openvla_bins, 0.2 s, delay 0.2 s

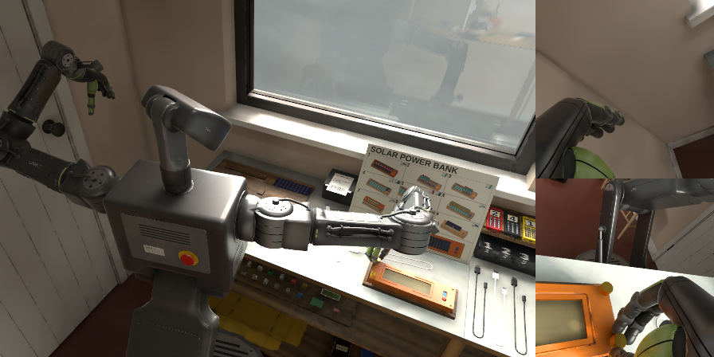R 352 252 1245, -4 80 60, -89 24 -39, 9, tips 15 37 123, 23 62 125, 6 59 124, -10 40 64, -21 39 58. L -543 -246 1281, -3 79 62, -24 59 -77, 96, tips 15 12 123, 21 -106 124, 4 -106 125, -13 -107 122, -28 -104 102. Base. Camera 1006, 3 -79 -62

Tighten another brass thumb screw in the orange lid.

128 128 127 127 191 177 0 128 128 128 128 128 128 128 128 128 128 128 127 128 128 128 128 128 128 128 128 128 255 128 128 128 128 128 128 128 128 128 128 128 128 128 128 128 128 128 128
